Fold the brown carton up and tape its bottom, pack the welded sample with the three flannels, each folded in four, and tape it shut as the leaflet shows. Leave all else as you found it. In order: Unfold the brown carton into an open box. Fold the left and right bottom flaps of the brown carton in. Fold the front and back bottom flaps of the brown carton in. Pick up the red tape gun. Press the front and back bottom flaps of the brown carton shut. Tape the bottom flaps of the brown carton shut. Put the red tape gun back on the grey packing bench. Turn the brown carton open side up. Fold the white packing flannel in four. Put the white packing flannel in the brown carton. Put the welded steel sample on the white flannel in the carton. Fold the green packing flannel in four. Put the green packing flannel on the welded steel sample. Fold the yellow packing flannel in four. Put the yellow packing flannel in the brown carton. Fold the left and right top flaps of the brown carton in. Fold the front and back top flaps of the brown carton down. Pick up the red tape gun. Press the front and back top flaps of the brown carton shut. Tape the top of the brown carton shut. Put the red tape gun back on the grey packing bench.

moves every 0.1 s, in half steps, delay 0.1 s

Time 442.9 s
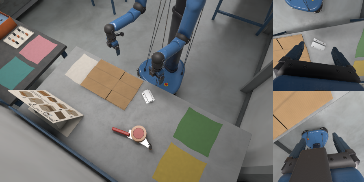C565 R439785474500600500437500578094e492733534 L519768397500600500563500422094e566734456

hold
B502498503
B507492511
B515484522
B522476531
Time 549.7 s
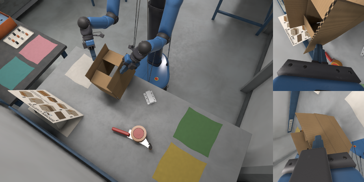C565 R417735416515578439467562572000e440734511 L462734391436574480574567505000e533736460

R505488477517526487500 L492490528517474499500
R507492469516526486500 L490494536517474499500
R510496464515524488500 L487498539518474497500
R514498462516524486500 L486500541520474498500
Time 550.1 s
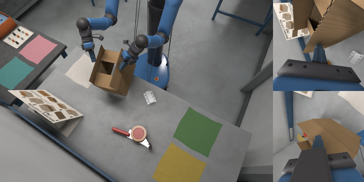C565 R417733411511584446486555583000e438729503 L461732396441577477573563526000e531737461

R517500461514524485500 L484498542519474500500
R517502461514524485500 L484500542517474499500
R509502463516526486500 L488502538517474499500
R508498465516526486500 L491500537517474499500
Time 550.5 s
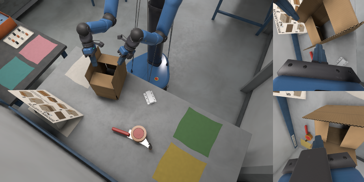C565 R420733403511588454508545589000e438723493 L458732405447582477566557549000e528737464

R508498465515524488500 L491500537518474497500
R510498464515524488500 L490502539518474497500
R510498464515526488500 L490508539518476497500
R510502464515526488500 L488534535518480494500
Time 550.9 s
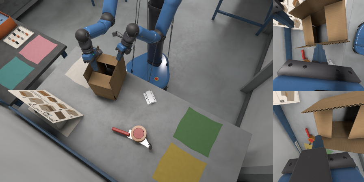C565 R422733393512593465532530590000e438714484 L456733414454586478553547571000e526737467

R512510462515524488500 L482562529519486493500
R516536467511518490500 L482576522516494493500
R519564474507512493500 L486590515514498492500
R515584479 L492626514519500484500
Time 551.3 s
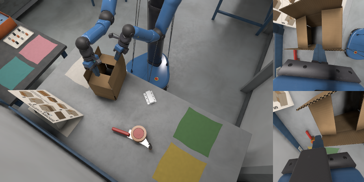C565 R426738386515595472548518586000e438705476 L452739419457588482547539579000e525737469

R491484499499498502500 L493504493500500500510
R483446508 L493502496503500499505
hold
hold
